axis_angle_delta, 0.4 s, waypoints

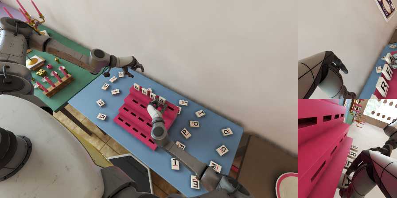R 535 -8 170, 96 2 -28, 0 100 7, 23, tips 14 22 134, 16 74 135, 7 48 68, -11 46 61. L 569 187 275, 32 -27 -91, -73 54 -42, 35, tips 13 -15 134, 16 -86 136, 7 -47 80, -11 -43 71. Base. Camera 153 -206 852, 44 33 -83, 58 -81 -2

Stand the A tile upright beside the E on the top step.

right position: -0.1 0.0 -0.6; rotation: -0.62 -0.78 0.01 0.1; gripper: 0.8; thumb: -0.1 0.8 -0.1; index: 0.1 -0.8 -0.2; middle: 0.0 0.0 0.0; ring: 0.0 -0.1 -0.1
left position: 0.0 0.0 0.0; rotation: 0.99 -0.10 0.04 0.1; gripper: 3.5; thumb: 0.0 0.0 0.0; middle: 0.0 0.0 -0.1; ring: 0.0 0.0 -0.1
